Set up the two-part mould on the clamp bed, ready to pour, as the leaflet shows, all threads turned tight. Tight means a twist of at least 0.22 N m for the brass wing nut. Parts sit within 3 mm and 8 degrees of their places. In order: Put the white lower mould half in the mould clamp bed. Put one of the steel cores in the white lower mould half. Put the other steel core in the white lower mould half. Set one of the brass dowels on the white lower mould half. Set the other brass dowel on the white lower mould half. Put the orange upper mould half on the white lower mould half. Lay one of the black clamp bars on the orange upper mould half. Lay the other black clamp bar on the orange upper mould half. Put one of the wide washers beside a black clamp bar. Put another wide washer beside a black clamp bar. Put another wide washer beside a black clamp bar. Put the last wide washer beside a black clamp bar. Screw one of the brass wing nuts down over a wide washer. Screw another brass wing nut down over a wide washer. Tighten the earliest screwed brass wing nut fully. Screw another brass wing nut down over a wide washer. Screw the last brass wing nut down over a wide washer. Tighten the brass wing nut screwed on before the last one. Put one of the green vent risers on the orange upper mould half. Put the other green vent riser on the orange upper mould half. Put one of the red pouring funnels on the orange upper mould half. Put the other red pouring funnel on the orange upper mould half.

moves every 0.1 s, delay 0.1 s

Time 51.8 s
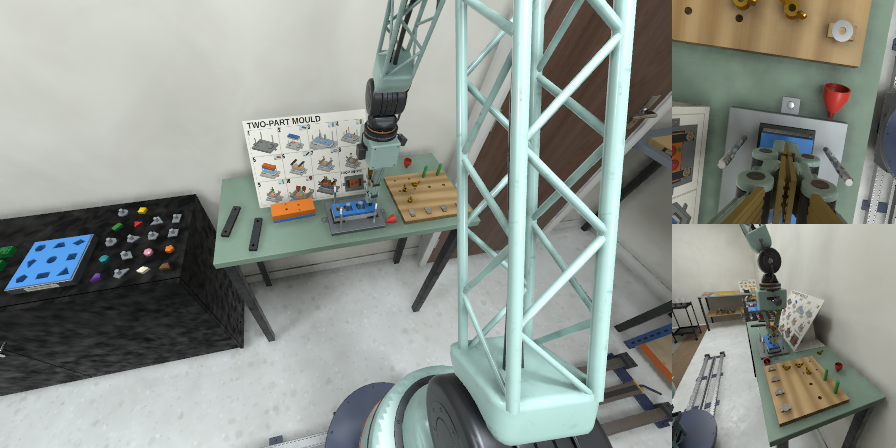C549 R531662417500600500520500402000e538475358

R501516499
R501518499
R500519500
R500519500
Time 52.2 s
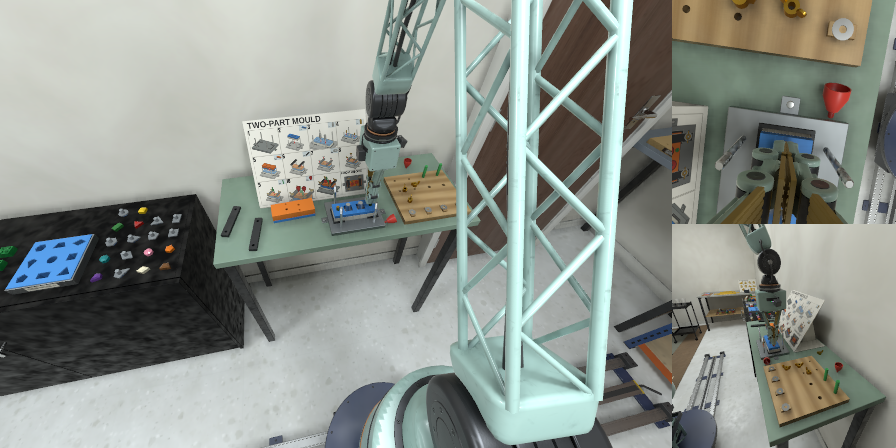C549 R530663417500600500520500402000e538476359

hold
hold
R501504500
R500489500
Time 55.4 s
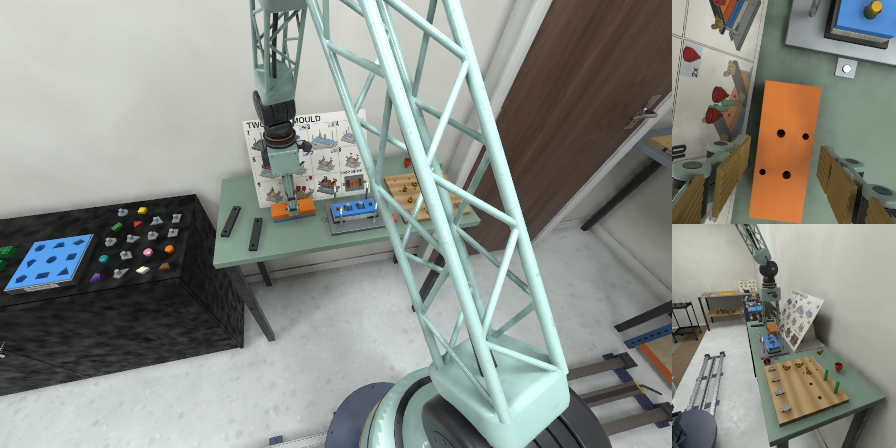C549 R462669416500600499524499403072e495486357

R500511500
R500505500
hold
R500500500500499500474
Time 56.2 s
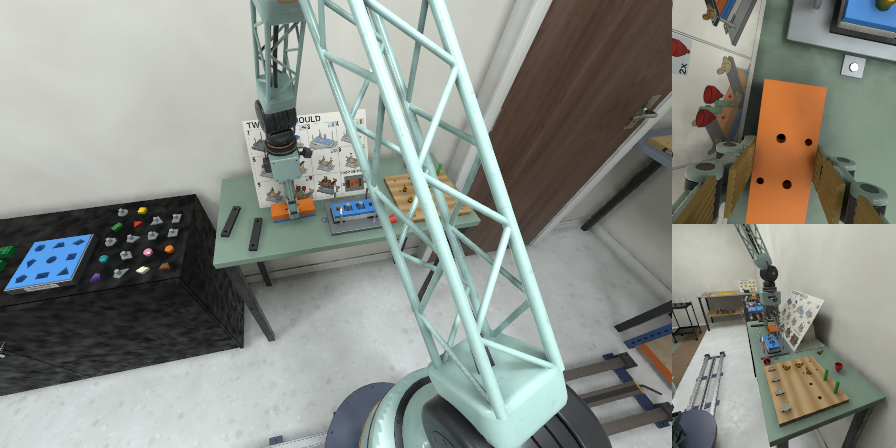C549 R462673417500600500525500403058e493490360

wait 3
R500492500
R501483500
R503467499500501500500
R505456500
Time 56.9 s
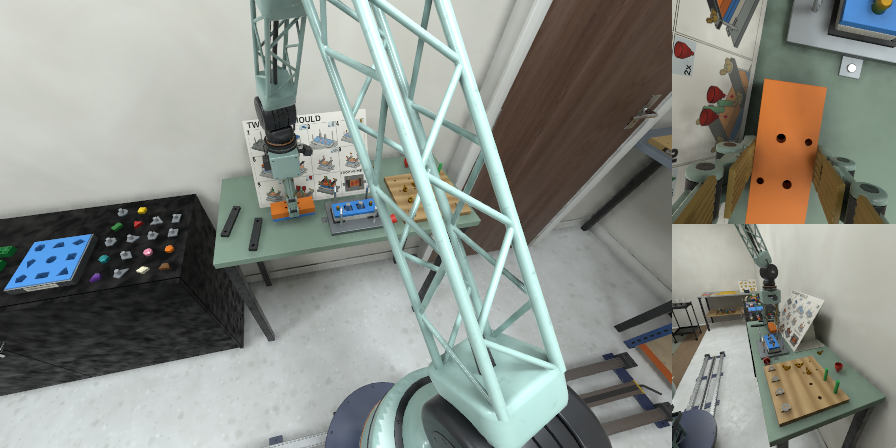C549 R462669417500600500525500403058e494488358

R511450499500501500500
R518453500
R525460499
R532467498499501499500
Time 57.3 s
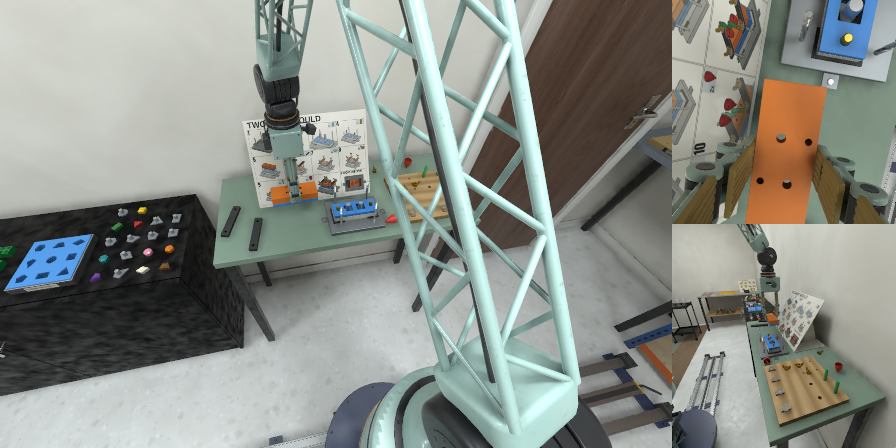C549 R467650416500600501524501403057e502476347

R540476498
R546484498499501499500
R550492498
R552498497500501499500
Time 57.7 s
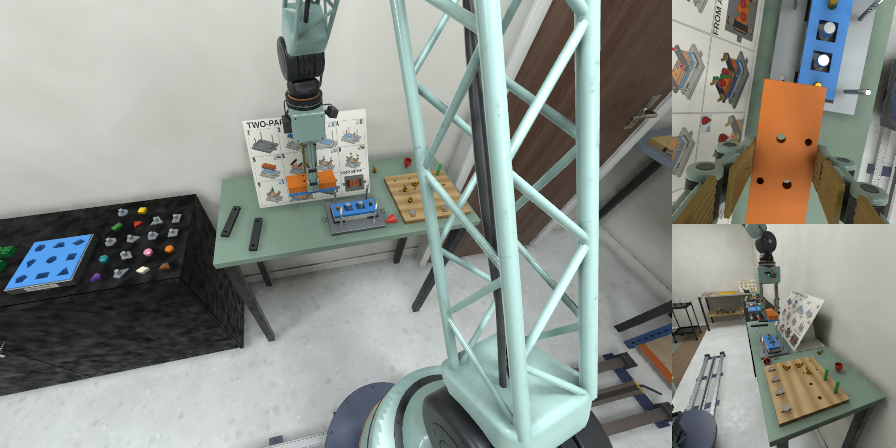C549 R483639416499600500523501403057e514467341

R552504498
R551510497499501498500
R544519498499502498500
R535525498
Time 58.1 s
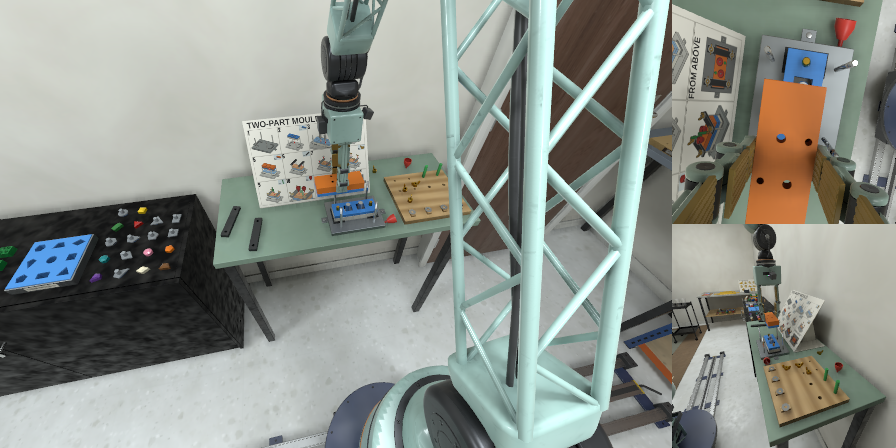C549 R506640414498600500521501402057e527465341

R522528498
R510527499
R503520500
R500512500
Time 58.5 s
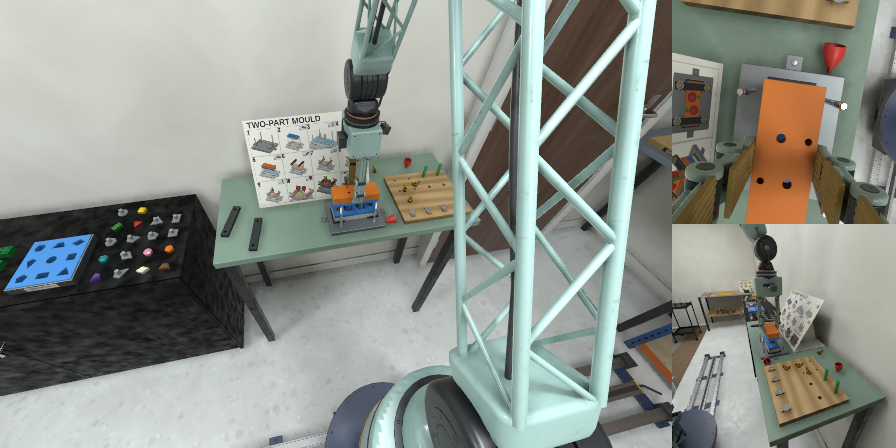C549 R516652414499600500520500402057e530469349

R499505499
hold
R500500500
hold
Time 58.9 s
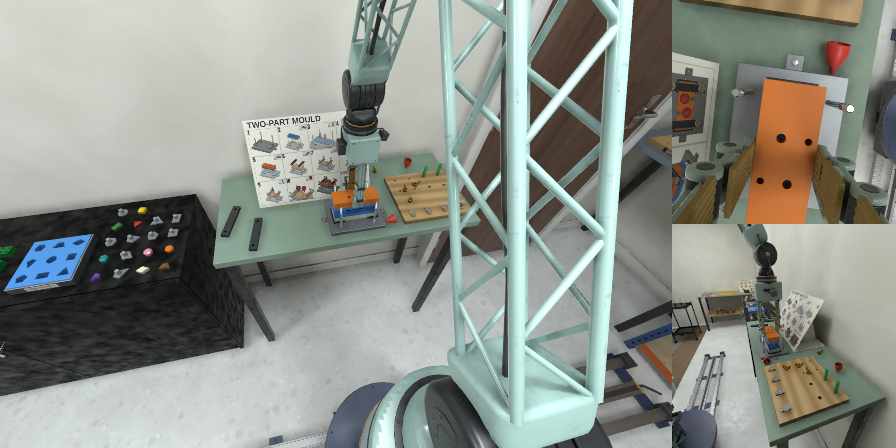C549 R516655414500600500520500402057e529471351

hold
hold
hold
R500501500
R500503500
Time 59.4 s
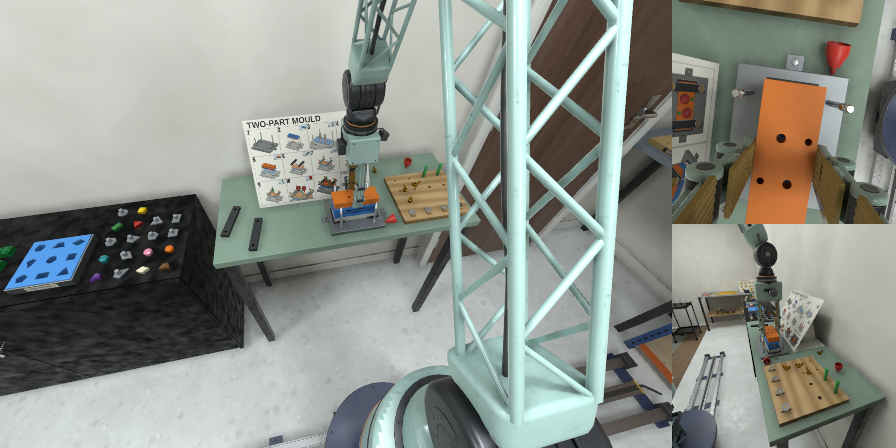C549 R516655414500600500520500402057e529471352

R500504500
R500504500
R500504500
R500504500
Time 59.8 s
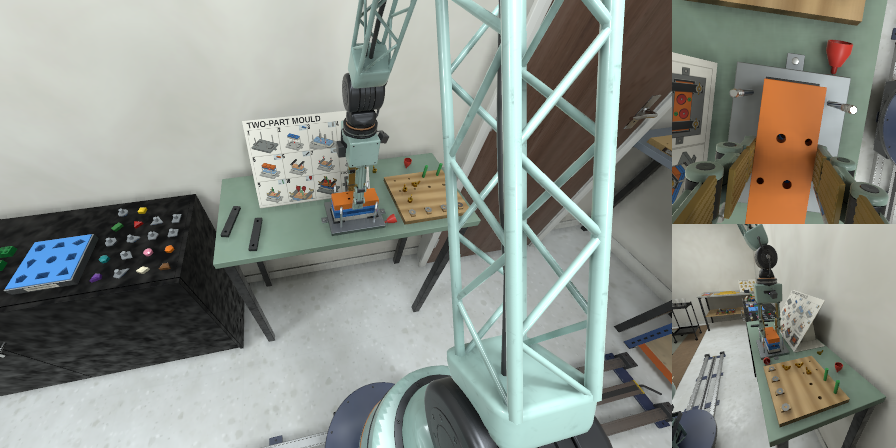C549 R516658414500600500520500402057e529473353

R500504500
R500504500
R500504500
R500504500
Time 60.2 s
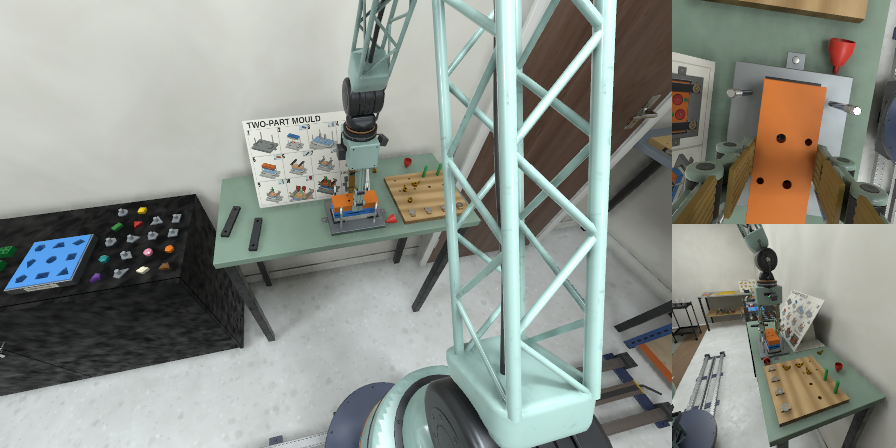C549 R516660414500600500520500402057e529474354

R500503500
hold
hold
R500501500500500500511
hold
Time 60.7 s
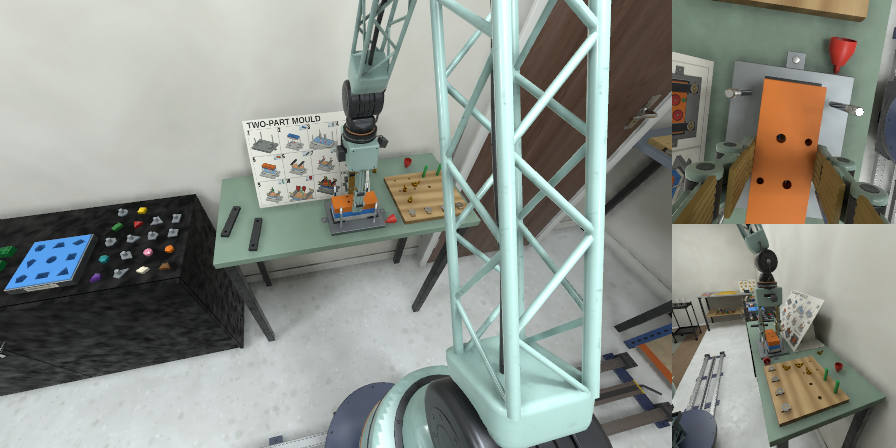C549 R516661414500600500520500402058e529475355

hold
hold
hold
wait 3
R500485500
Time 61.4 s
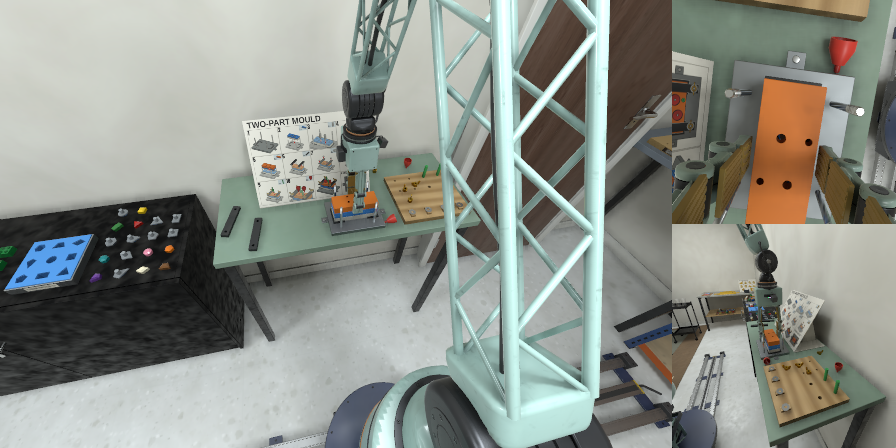C549 R516661414500600500520500402069e529475356

R500471500
R498470499500498500500
R493480500500495500473
R480483499500491500500
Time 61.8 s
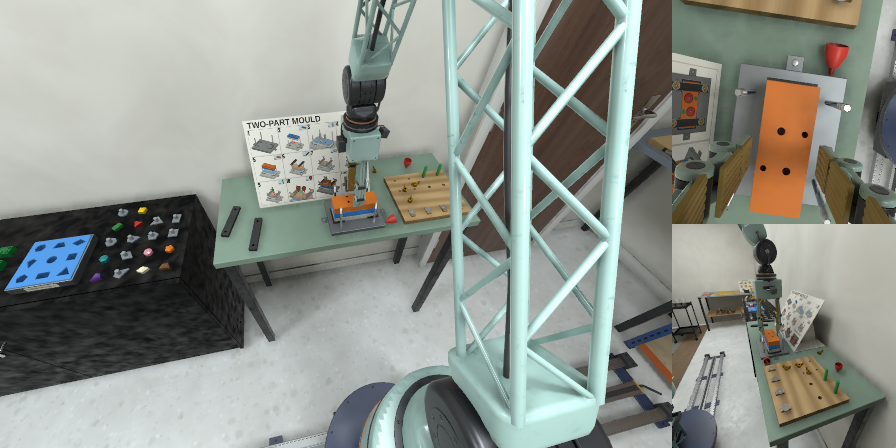C549 R516652414500600500521500402069e530470349

R466479497500488500500
R454483497500486500500
R449488497499484500500
R448492497499484500500
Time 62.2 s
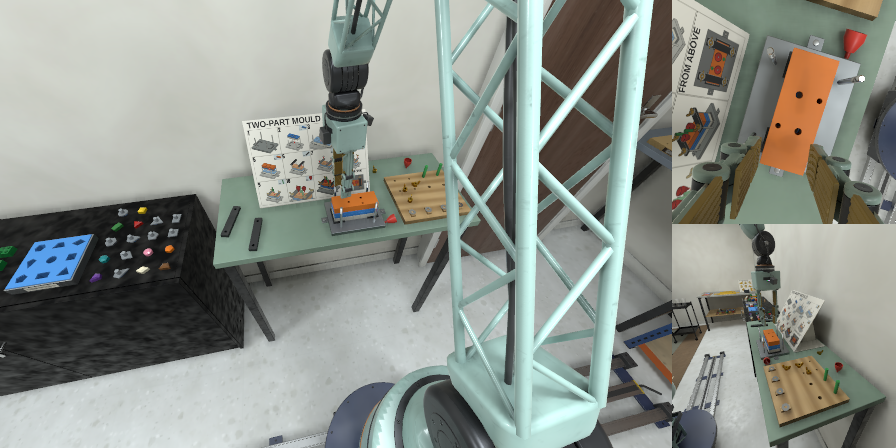C549 R503644413500600501537501407043e523466343

R447494497499484501500
R446497496499484502500
R446498497500484502500
R446499497500484502500
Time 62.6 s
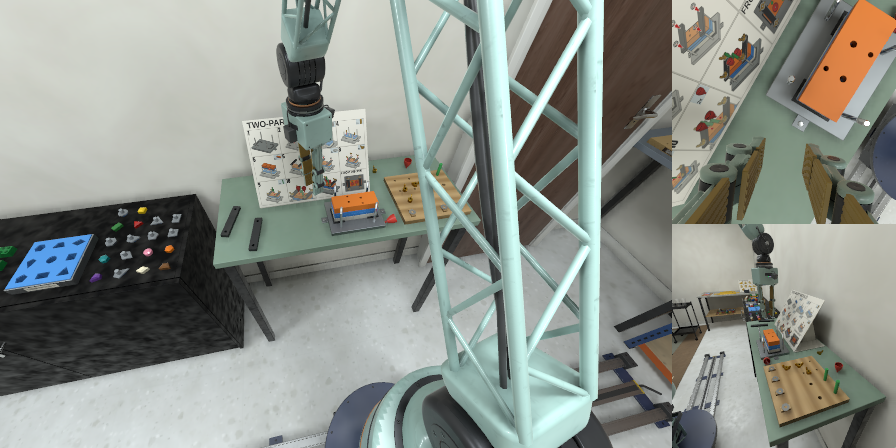C549 R480641411502600500559499419042e511468340

R446500496500484502500
R446501496500484502500
R446503497500484502500
R447505497499484502500
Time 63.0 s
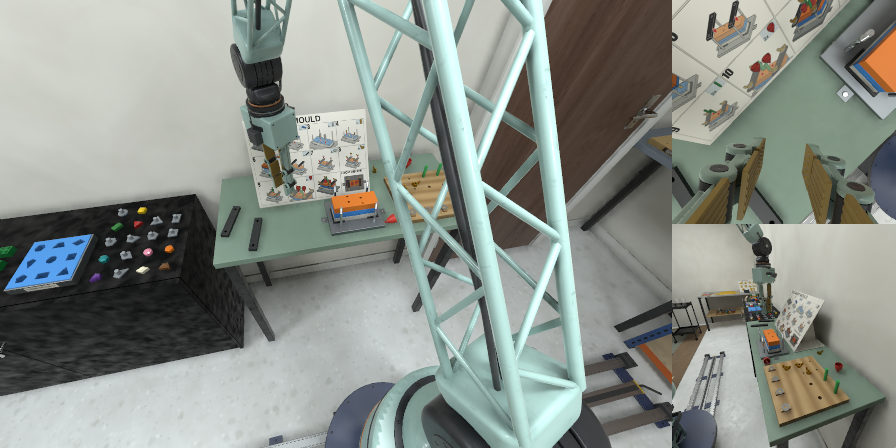C549 R457641410502600500576499435042e498471339

R447507497499485502500
R447510497500485502500
R448513497501484502500
R451518497500484502500
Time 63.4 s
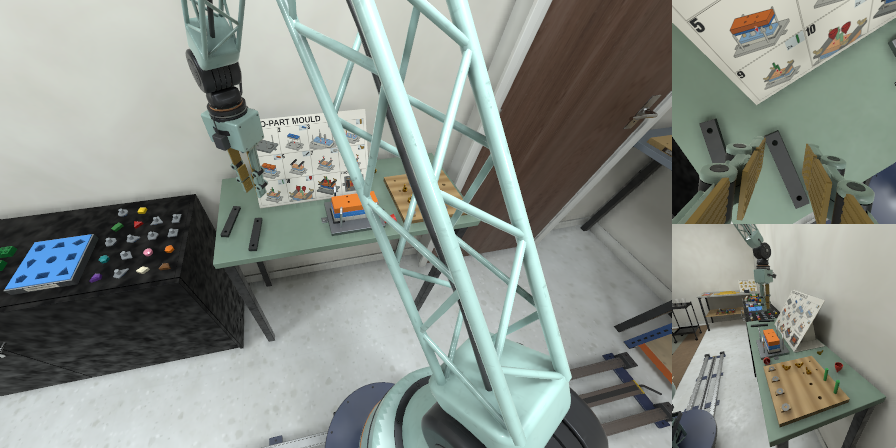C549 R434643408502600500589498455042e485478340

R454522497500485502500
R461529498500486502500
R470531498501487502500
R481532500501488503500
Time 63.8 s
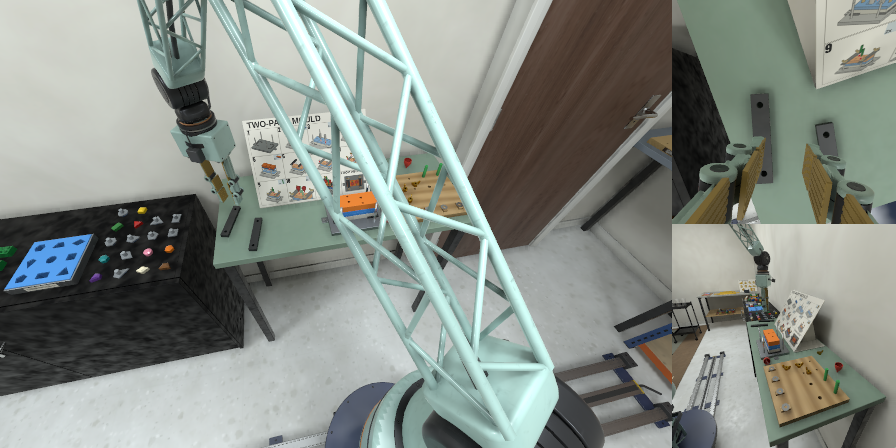C549 R414652407502600499597498476042e471488342

R489530500500490503500
R496523501500494502500
R499514501501497501500
hold
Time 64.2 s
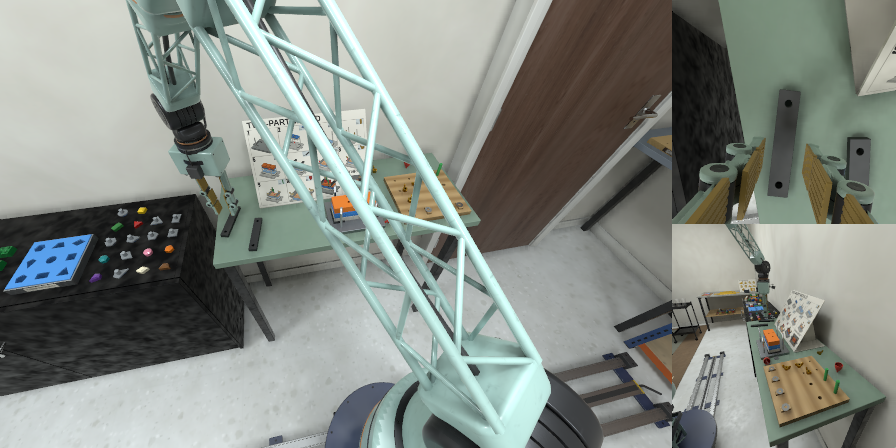C549 R408664406501600499600499491042e465496346

R500501500
R500500500500500501500
hold
hold
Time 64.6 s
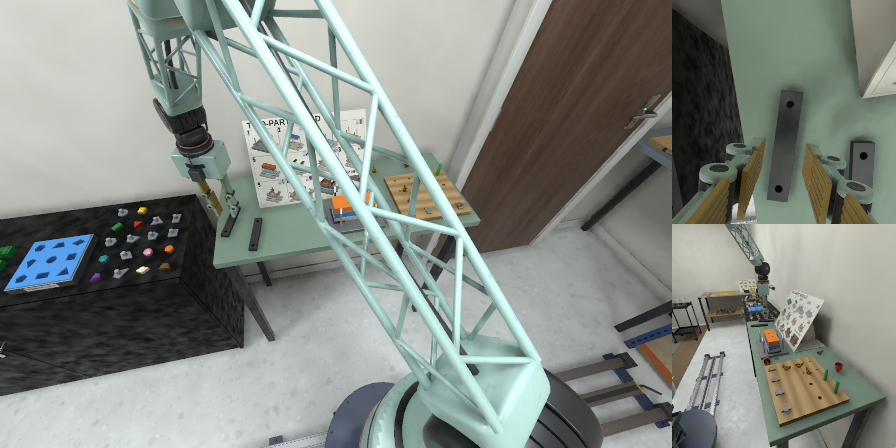C549 R408666407500600500600500492042e464497346

R501508500
R501516499
R500523500
R500523499
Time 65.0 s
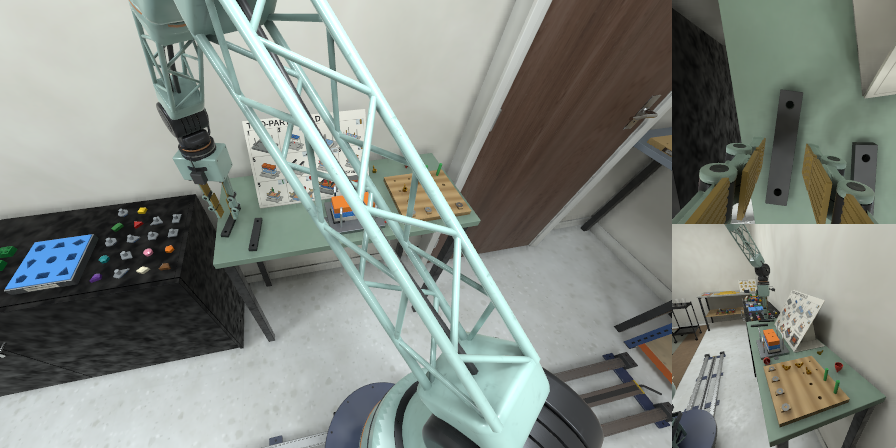C549 R408669406500600500600500492042e463498347

R500517500
R500507500
hold
R500500500500500500472
